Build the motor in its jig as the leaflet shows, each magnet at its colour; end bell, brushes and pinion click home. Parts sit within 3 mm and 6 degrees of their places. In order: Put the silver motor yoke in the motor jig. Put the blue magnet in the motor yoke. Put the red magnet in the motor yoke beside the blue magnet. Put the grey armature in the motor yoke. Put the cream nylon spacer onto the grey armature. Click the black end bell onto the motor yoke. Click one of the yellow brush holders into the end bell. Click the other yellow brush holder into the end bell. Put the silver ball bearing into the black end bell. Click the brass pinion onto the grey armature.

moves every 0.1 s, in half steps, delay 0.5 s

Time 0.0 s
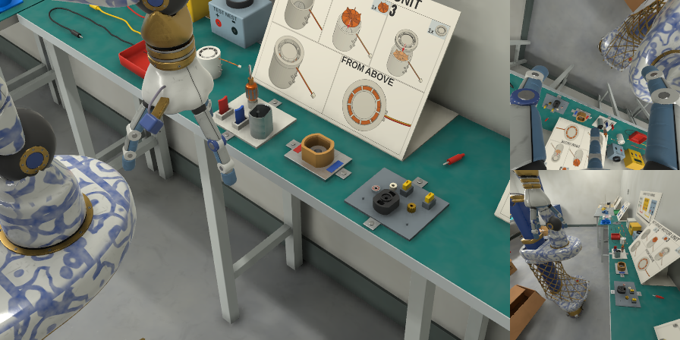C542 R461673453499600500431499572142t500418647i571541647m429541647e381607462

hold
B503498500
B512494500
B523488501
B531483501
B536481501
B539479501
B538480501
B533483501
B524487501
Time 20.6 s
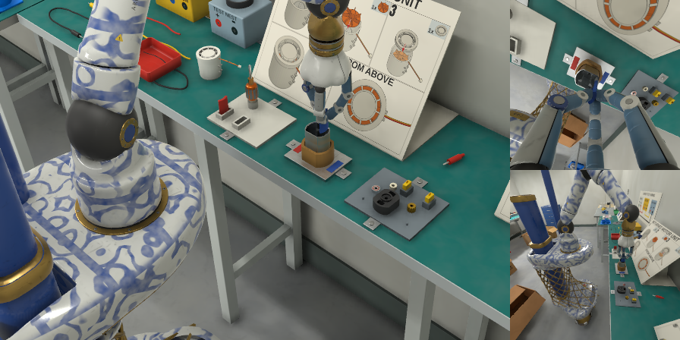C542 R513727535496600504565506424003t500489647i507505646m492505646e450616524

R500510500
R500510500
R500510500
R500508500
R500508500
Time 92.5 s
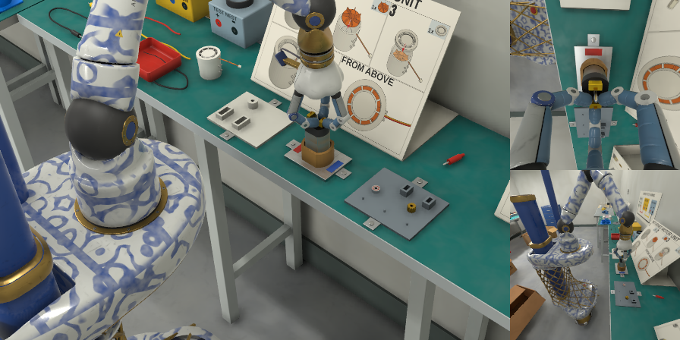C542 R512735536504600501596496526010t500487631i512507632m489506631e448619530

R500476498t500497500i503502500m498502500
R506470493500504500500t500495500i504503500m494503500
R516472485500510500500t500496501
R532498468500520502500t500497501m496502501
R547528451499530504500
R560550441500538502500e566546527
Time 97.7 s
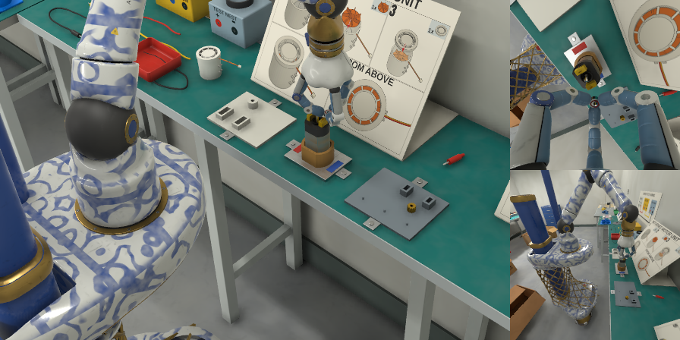C542 R514727534501600501596500473012t500485632i512507632m488506632e445620533

hold
hold
R502502500
R502506500
R502508500
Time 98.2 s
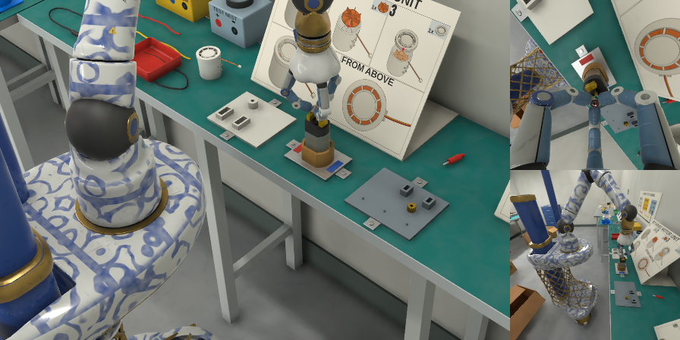C542 R510728538500600500596500473012t500485632i513507632m488506632e443620534

R500508500
R500508500
R500508500
hold
hold
R500500500
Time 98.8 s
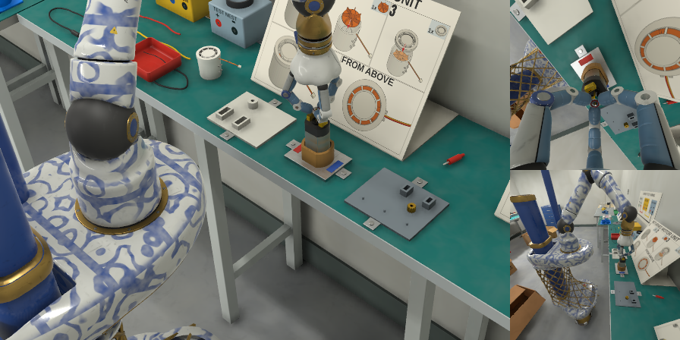C542 R510730538500600500596500473012t500485632i513507632m488506632e443620535

hold
Rt500501499m501499499
Ri499500500m501500500
Rt500499500i501500500m499500500
Rt500498500i501501500m499501500
Rt500498500i502501500m498501500
Rt500497500i502501500m498502500
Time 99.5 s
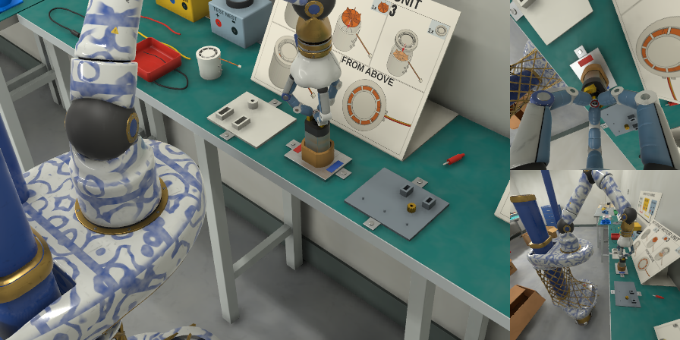C542 R510731538500600500596500473012t500485632i513507632m488506632e444621535

Rt500496500i504502500m496503500
Ri504502500
Ri503502500
hold
hold
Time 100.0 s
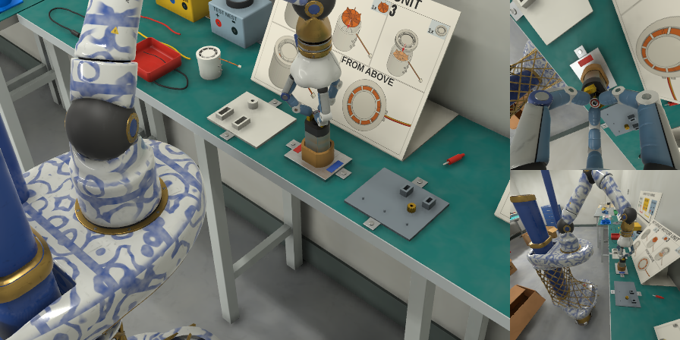C542 R510731538500600500596500473016t500483632i514508632m486507632e444621535

Rt500499501
R500498500
R500488498
R503480495
R518480481500498500500
R534486466500496500500
R552502450500494500500
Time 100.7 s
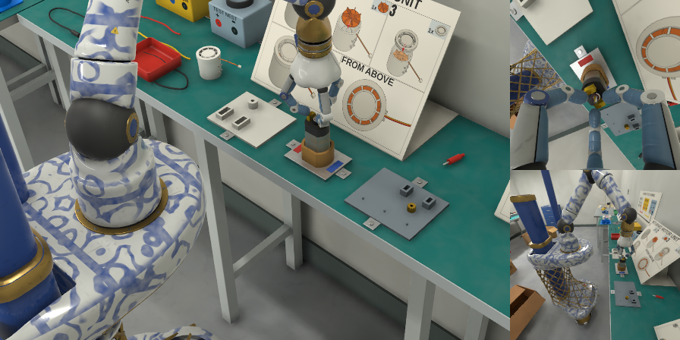C542 R510731538500600500596500473025t500479632i518510632m482510632e444621535

R561516437500492500500e559524501
R565524434498492500500
R565528436498492498500
R565528434500492498500
R565528434500492498500
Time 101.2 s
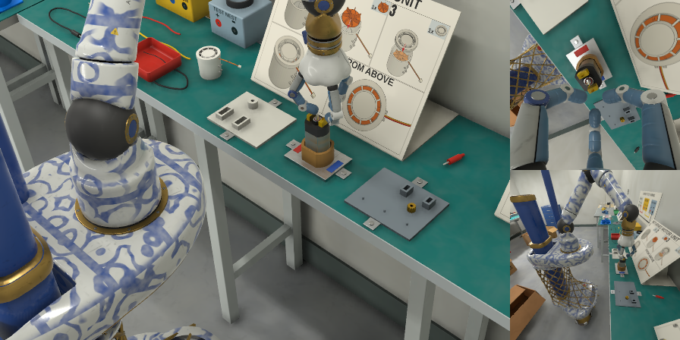C542 R515727533500600501597500475025t500479633i518510632m482510632e446620533

R563532436500492498500
R561536437500492498500
R555542442498492498500
R547544453498494498500e553544483
R529540471500496498500e537536490
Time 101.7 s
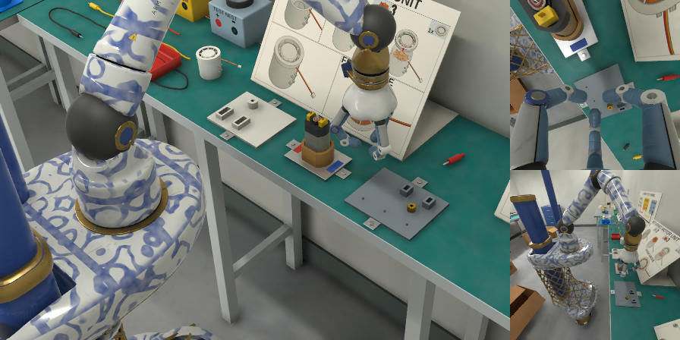C542 R533735515499600500598501482025t500479633i518510632m482510632e465628531

R515532487
R505516497
R500504500
hold
hold
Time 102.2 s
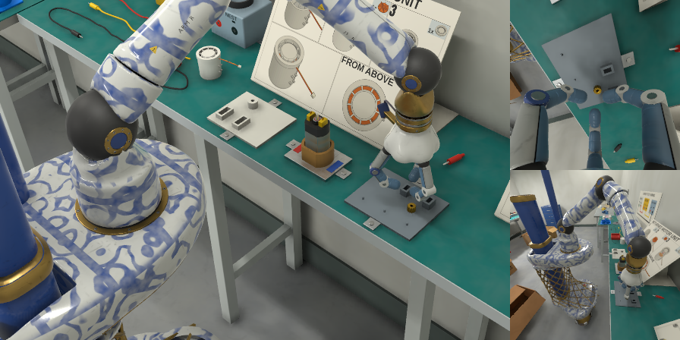C542 R548746500499600500599501489025t500479633i518510632m482510632e483639524

R500514500
R500526502500498500500
R500530502
R500528500
R500522500
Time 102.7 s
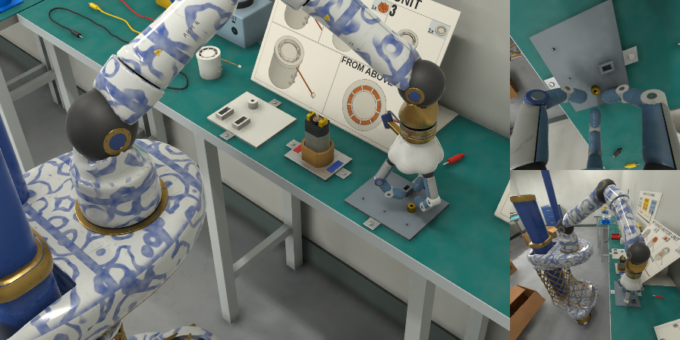C542 R549749499500600500599500490025t500479633i518510632m482510632e485642523

R500514500
R500508500
hold
hold
hold
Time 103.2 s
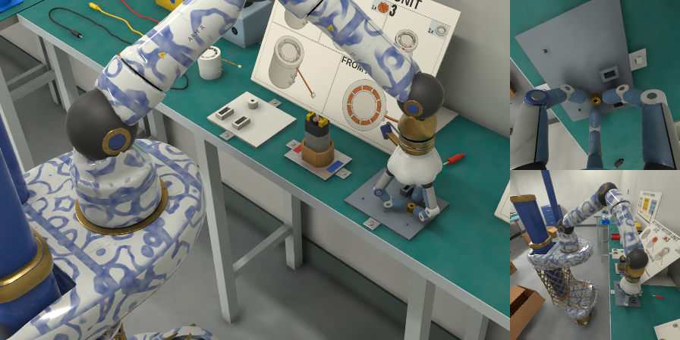C542 R549756499500600500600500490025t500479633i518510632m482510632e488645523

Rt500506500i496498500m504498501
hold
Ri496498500
Rt500504500i496498500m505497500
Rt500504500i496498500m505497500
Rt500504500i496498500
Rt500500499i498499499m502499498
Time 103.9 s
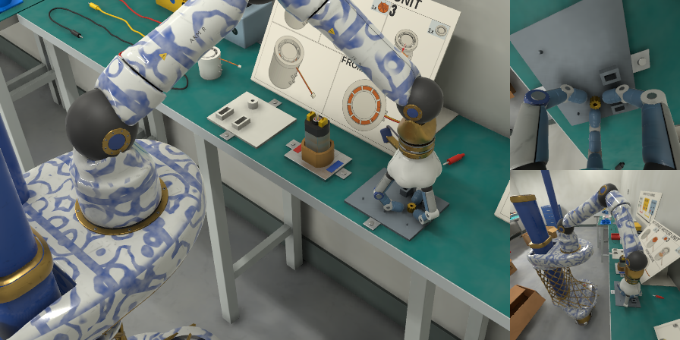C542 R549757499500600500600500490024t500480633i518510632m483510632e488646523

Rt500502497i495497496m505497495
hold
hold
Ri496498497
Rm504498498
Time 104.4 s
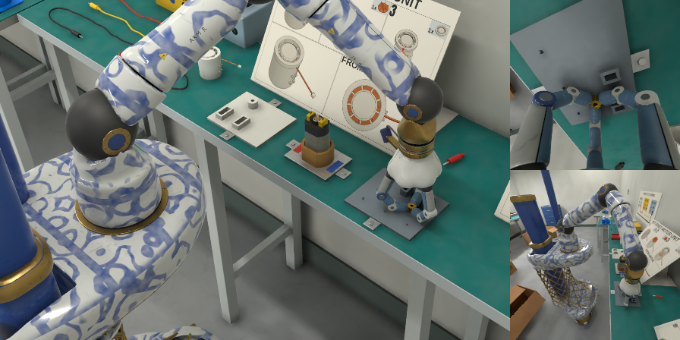C542 R549757499500600500600500490012t500486634i513507634m488507634e488646523

hold
R500492500
R500480500
R492466507500502502500
R482448519500504502500t500501500i498499499m502498499
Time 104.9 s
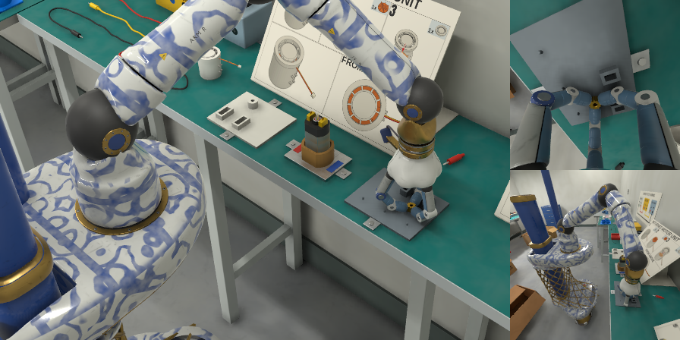C542 R549757499500600500600500490012t500486632i513507632m488507632e488646523

R466440534500506500500
R453442547500508500500t500502499m502498498
R443450557500508500500i497499498m503498497e433456535
R437456562500508502500t500503498i496499498m504498497
R435460566500508502500
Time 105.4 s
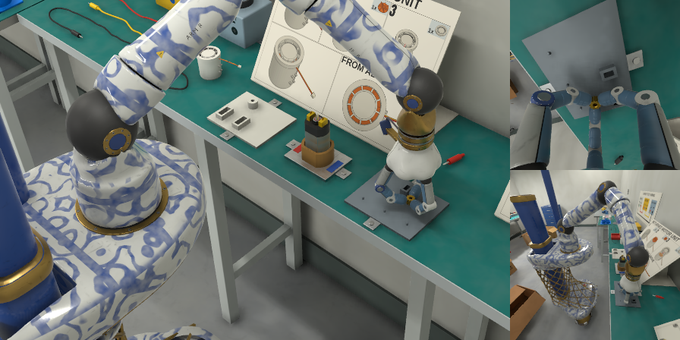C542 R548752500500600500599500489012t500486632i513507632m488507632e487644524

R435464566500508502500i496498498
R433464565500508502500
R435464566500508502500
R437468564500508502500
R440476559500506502500e437482507
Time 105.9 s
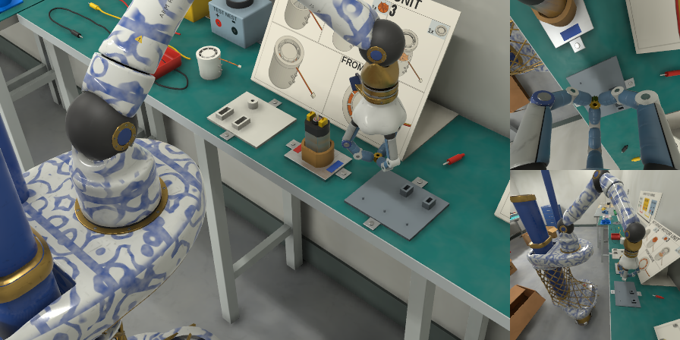C542 R534737514500600500598500482012t500486632i513507632m488506632e470631531

R451488547500504502500e454490506
R469502530e476498507
R486508515
R497504505502502500500
hold
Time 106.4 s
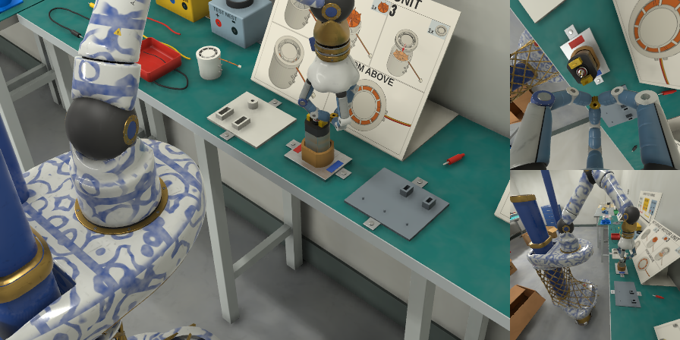C542 R516728532500600500597500475012t500486632i513507632m488507632e449621533

hold
R500502502
R500504502
R502506500
R502508500
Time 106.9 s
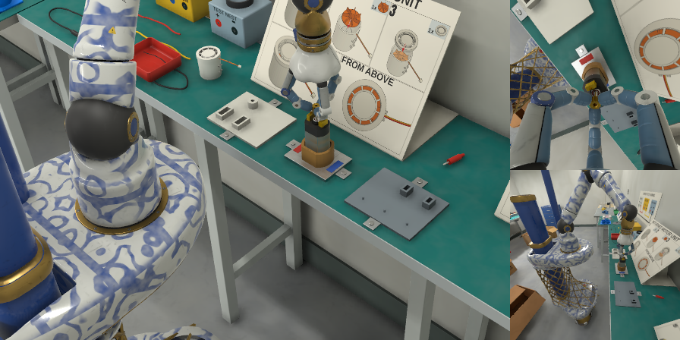C542 R510728538500600500596500473012t500486632i513507632m488507632e442620534

R500510500
R498510500
R500508500
Ri496498497m503498499
hold
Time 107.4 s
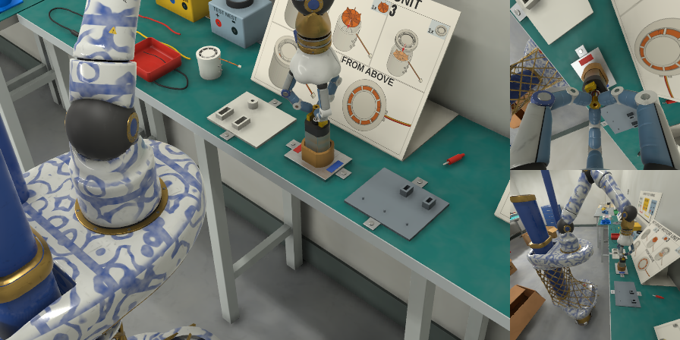C542 R510729538500600500596500473012t500486632i513507632m488507632e443620535

hold
hold
Rt500501499i498499499m502499499
Rt500501500i500500501m501500500
Rt500499500i501501500m499500500
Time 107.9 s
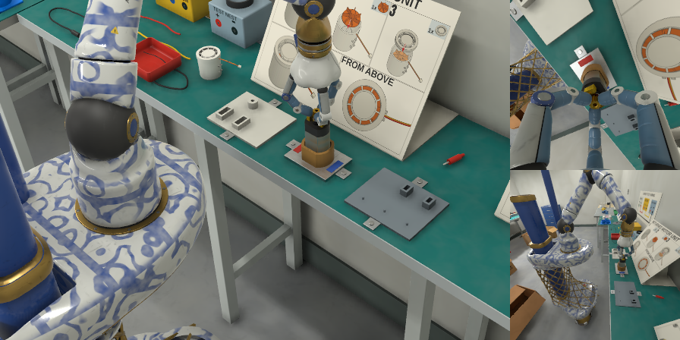C542 R510731538500600500596500473012t500486632i512507632m488507633e444621536

Rt500498500i502501500m498501500
Rt500497499i502501499m498501499
Rt500498500
Rm499501500
hold
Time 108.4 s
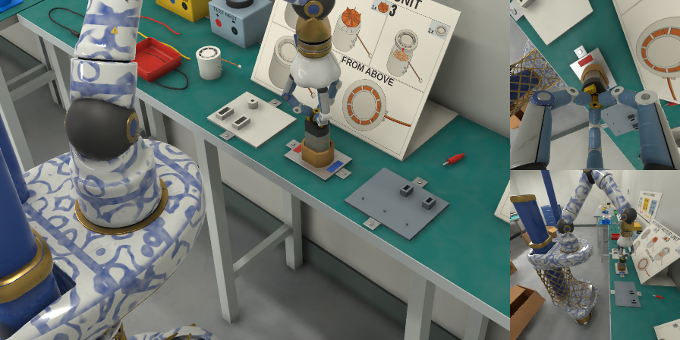C542 R510731538500600500596500473013t500485632i513507632m488507633e444621536

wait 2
R500496500
R500492500
R500492500m499501500
R500492500
R500492500i500501501
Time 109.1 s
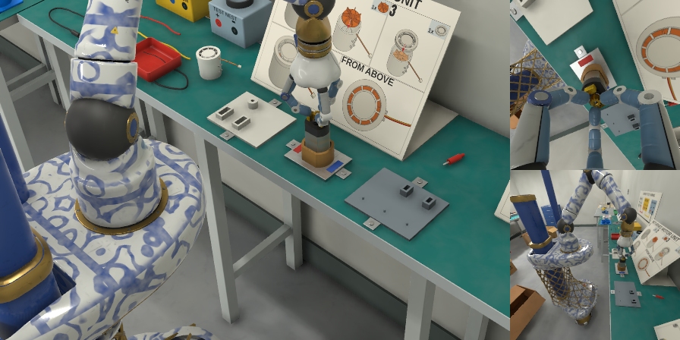C542 R510731538500600500596500473018t500483632i515508632m485508633e444621536

hold
hold
hold
Rt500505500i496497500m505497500
hold
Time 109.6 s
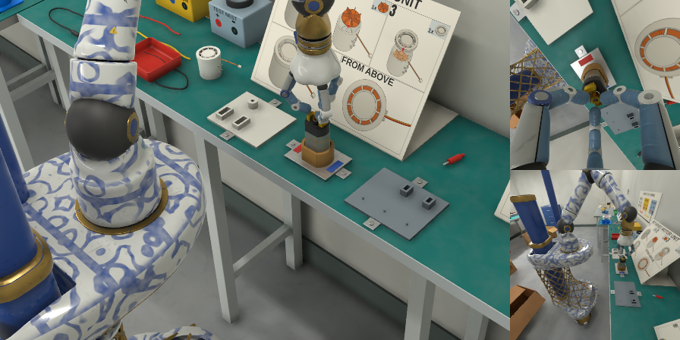C542 R510729538500600500596500473019t500483633i515508632m485509633e443620535

Rt500505500i496497500
Rt500504500i495498500m505497499
Rt500504500i495498500m505497499
Rt500504500i495498500m505497500
Rt500505500i496497500m504497500
Rt500505500i496497500m504498500
Rt500502499i497498498m503498498
